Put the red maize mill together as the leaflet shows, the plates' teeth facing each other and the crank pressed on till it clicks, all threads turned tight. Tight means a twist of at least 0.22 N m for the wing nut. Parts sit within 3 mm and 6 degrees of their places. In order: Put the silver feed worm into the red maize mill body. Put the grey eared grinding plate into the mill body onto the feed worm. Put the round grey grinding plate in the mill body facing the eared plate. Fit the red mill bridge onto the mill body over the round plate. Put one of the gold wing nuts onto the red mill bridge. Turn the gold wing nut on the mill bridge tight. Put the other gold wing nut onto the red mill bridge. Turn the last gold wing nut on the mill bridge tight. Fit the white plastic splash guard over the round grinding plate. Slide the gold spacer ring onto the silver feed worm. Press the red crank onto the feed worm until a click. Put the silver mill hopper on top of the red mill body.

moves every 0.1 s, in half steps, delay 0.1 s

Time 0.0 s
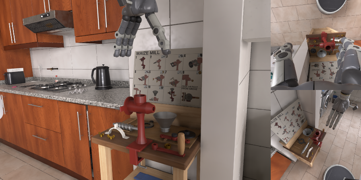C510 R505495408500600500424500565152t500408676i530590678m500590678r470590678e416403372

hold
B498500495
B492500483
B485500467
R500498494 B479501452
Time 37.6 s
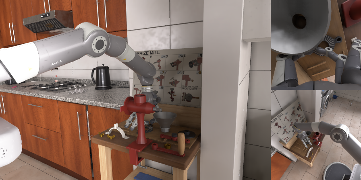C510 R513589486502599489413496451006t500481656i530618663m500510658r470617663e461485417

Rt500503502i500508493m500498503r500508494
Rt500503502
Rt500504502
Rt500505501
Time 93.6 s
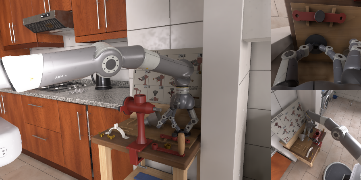C510 R552588465500600500416500555020t500477675i530611668m500520677r470613666e473502408

R500494500i500492505r500492505
R500486500i500494504r500492505
R500478500i500495503r500492504
R498472499i500498501r500495502
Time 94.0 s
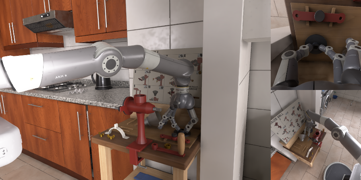C510 R552588465500600500416500555020t500477675i530604673m500520677r470605671e473502407

R498474499
R501480498r500496501
Ri500499500
hold
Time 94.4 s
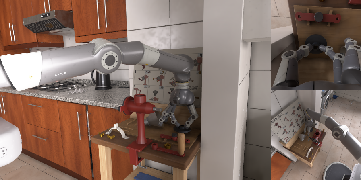C510 R552583465500600500416500555020t500477675i530600674m500520677r470598675e473499407

hold
R493474494497510495500i500497501
R487452486494520490500
R480434482495528486500i500496501
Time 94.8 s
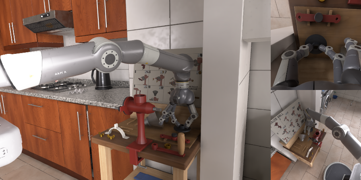C510 R552582464500600499417501555020t500477675i530599675m500520677r470594676e472495407

R474436480494532486500e472406480
R471436486494532486500
R467440491494532484500
R464442496494534484500
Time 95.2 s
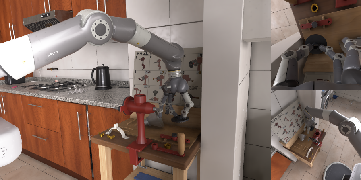C510 R547569461510599494432511572020t500477675i530595676m500520677r470594676e466474403

R460446501496532484500
R460450503497532482500
R459454505497532481500
R456458511499532481500
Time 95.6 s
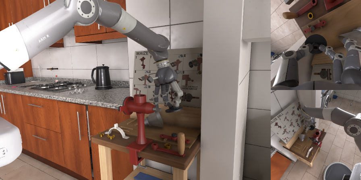C510 R539555460522596486457522588020t500477675i530595676m500520677r470594676e455460404

R455462512499532481500
R455466512499530481500
R453468514501530480500
R452470516502530478500
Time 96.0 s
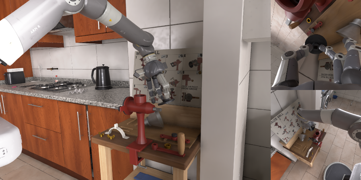C510 R529547462533592479483527595020t500477675i530595676m500520677r470594676e444452407

R452472516502530478500
R452476516502530478500
R453478518504528478500
R452482518504526476500
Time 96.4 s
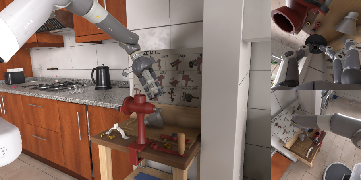C510 R520542465541587474507526596020t500477675i530595676m500520677r470594676e433447411

R454482516504528476500
R453486518507528475500
R453488518507526475500
R454490516507524475500
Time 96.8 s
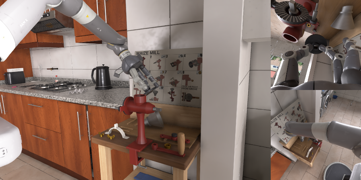C510 R509537470551579467535516592020t500477675i530595676m500520677r470594676e423445416

R454492516509524474500
R456494515509524474500
R461496512509522475500
R475498508504512485500
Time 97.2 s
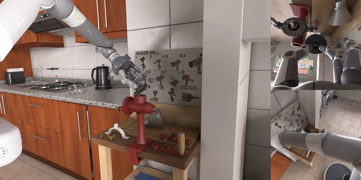C510 R499536473560570462553501585020t500477675i530595676m500520677r470594676e415446420

hold
hold
R502498501500500500500
hold
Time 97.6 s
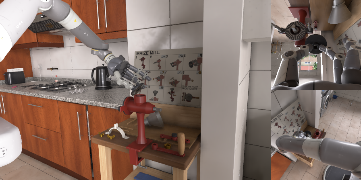C510 R496535474562567460558495582020t500477675i530595676m500520677r470594676e412446422

R496498501501502498500
R482500503505510489500
R468500510510518478500
R461500512512520472500
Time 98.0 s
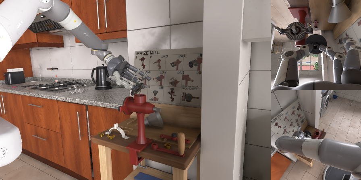C510 R495535474563566459560491579020t500477675i530595676m500520677r470594676e411447423

R462502510512520470500
R467506505512518470500
R469508506512518470500e477520523
R469510506514518471500
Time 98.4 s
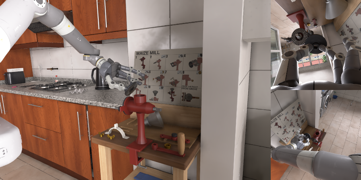C510 R488536476569557455567473569020t500477675i530595676m500520677r470594676e404450428

R470510504514516471500
R471510498515514469500
R474512497515514469500
R478514498515514469500
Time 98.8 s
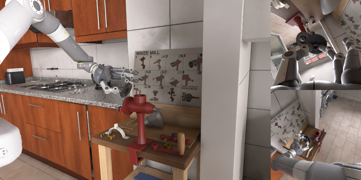C510 R481538477576544452565447554020t500477675i530595676m500520677r470594676e399454433

R480516497515512469500
R483518493517512469500
R484518489517510469500
R487520486517510469500
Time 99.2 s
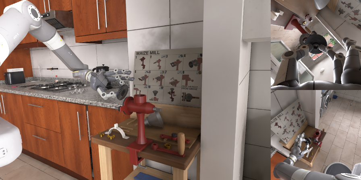C510 R476541476580532449555426540020t500477675i530595676m500520677r470594676e393460438

R489522487517508467500
R492524483517506467500
R493526479517506469500
R496526476517506469500
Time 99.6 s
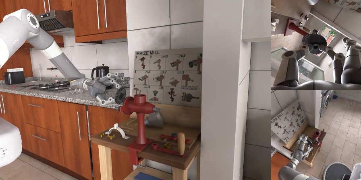C510 R474546473583519447537410526020t500477675i530595676m500520677r470594676e388467442

R499528475517504467500
R503528474517502469500
R506526472516502471500
R509520475512502478500
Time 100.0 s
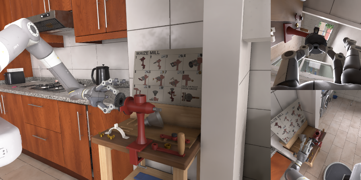C510 R474552468584506446514402512020t500477675i530595676m500520677r470594676e385474447

R512512480508500486500e509514507
R513506485504500493500
R509502490
R505498495
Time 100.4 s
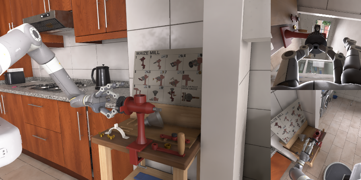C510 R476555463584499445502400505020t500477675i530595676m500520677r470594676e386478448

hold
R500498500
hold
hold
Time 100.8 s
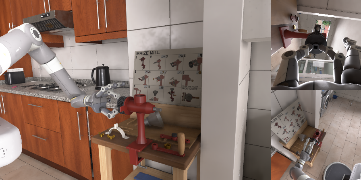C510 R477555463584499445502400505020t500477675i530595676m500520677r470594676e387478448

hold
R501500498501500498500
R503500497
R505500497
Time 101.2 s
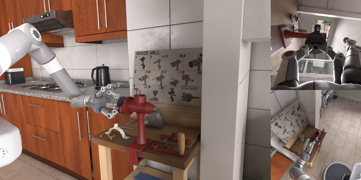C510 R477555463584499445502400504020t500477675i530595676m500520677r470594676e387478448

R507498496
R508498494
R508498494
R505500495
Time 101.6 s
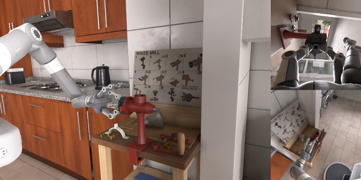C510 R478555462584499445502400504020t500477675i530595676m500520677r470594676e387478448

R505500497
hold
R501498498
hold
hold
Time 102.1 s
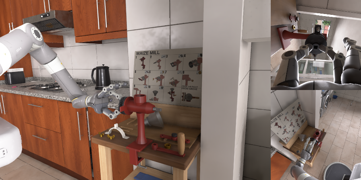C510 R479555461584499445502400505020t500477675i530595676m500520677r470594676e388478448

R505498495
R510498493
R513500491
R512500493
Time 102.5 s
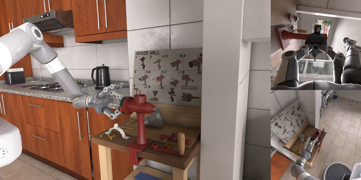C510 R481555460584499445502400504020t500477675i530595676m500520677r470594676e389478448

R510498494
R505498495
hold
hold
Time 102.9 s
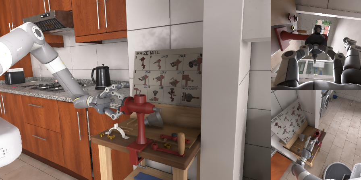C510 R482555459584499445502400504020t500477675i530595676m500520677r470594676e390477448

R501500498
R500500500t500522491m500467484
Rt500508497m500488496
Rt500499500m500501500
Rt500498500m500502500
Rt500497500m500503500
Rt500496500m500503500
Rt500494500i500514493m500505500r500514493
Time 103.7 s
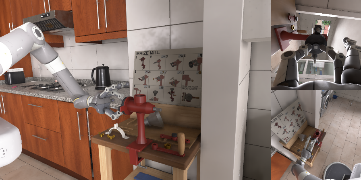C510 R482555459584499445502400504025t500475675i530595676m500523677r470594676e390478448

R501500498502502501500t500493501i500520489r500520489
Rt500493501
R500500500500500500500i500517488r500518488
Rt500494501i500512491m500503501
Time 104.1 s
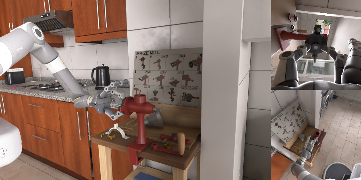C510 R482555459583500445502400504035t500469675i530611667m500528677r470611667e390477448

R498500501t500495501i500510493r500509493
R493500504t500495500i500505496m500503500
R483500510t500499500m500502500r500502498
R477500514t500502500
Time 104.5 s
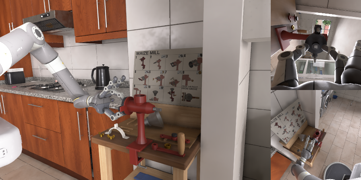C510 R481555460583499445502400504043t500464676i530624658m500530678r470623659e389478448

R472500519t500503500i500503497
R469500521r500503497
R480500513
Rt500501500
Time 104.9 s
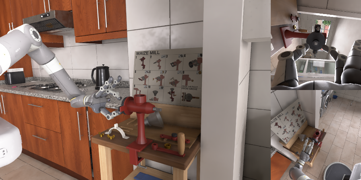C510 R475556464584499445502400504043t500465676i530622659m500531678r470622659e386479449

hold
hold
R514494516508500508500i500502498m500499500r500502498
R532490536514500516500t500505499i500501499m500494499
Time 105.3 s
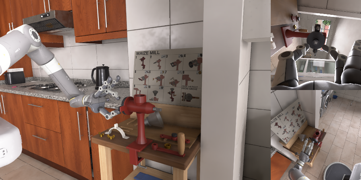C510 R474556464583499445502400504042t500466676i530622659m500531678r470622659e385479449

R545488541519500522500t500502500i500502498m500498500
R548488542524500527500t500506499i500502498m500492498r500502498
R551486539525500528500t500501500i500505496m500502500r500505496
R552490529525500528500t500499500
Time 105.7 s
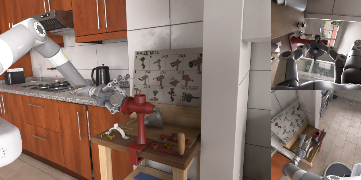C510 R481554472582516445515401493037t500468676i530621660m500528678r470621660e394473446

R554494521525500530500t500498500i500504497m500504501r500504496e567458467
R554496513525502530500i500501499r500501499e570460463
R556500501523502529500
R555502495523502529500
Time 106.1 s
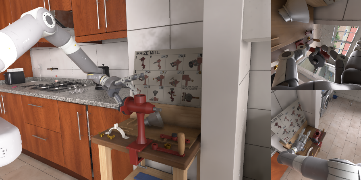C510 R494553478574546451537411472038t500468676i530626656m500529678r470625657e408465439

R556506486525502528500
R556508478525502528500i500502498
R556510470525502530500
R556514464525502530500i500503497
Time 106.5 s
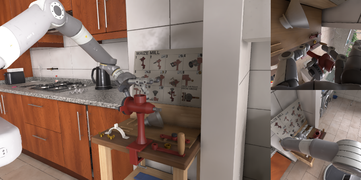C510 R507555476561568459554427457038t500468676i530623659m500530678r470625657e422458430

R556518455523504529500
R557522451522504531500
R556526447522504531500
R555530443523504529500
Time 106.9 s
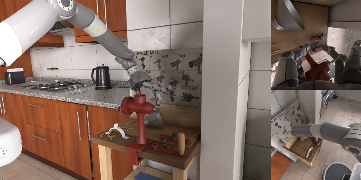C510 R517558468545584470565446446038t500468676i530622659m500530678r470625657e436454417

R556536441523504529500e577510430
R554542440522504531500
R553548444522506531500
R547550451521506531500
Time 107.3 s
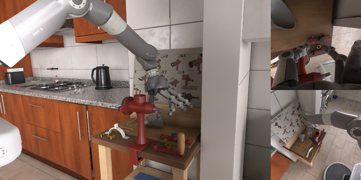C510 R529566457524596484572471437038t500468676i530622659m500530678r470625657e452456403

R535548462518504526500
R526544474514502518500
R514532485509502511500
R505518495
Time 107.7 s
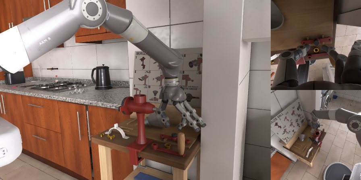C510 R538577447502600498573497432038t500468676i530622659m500530678r470625657e465466394

R501508498
R500502500500500500500
hold
hold
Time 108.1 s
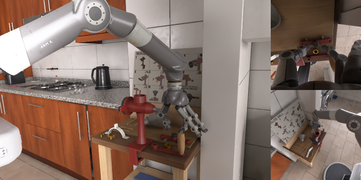C510 R539580446500600500573500432038t500468676i530622659m500530678r470625657e467468393

R498506499
R498514499
R500520500
R500520500
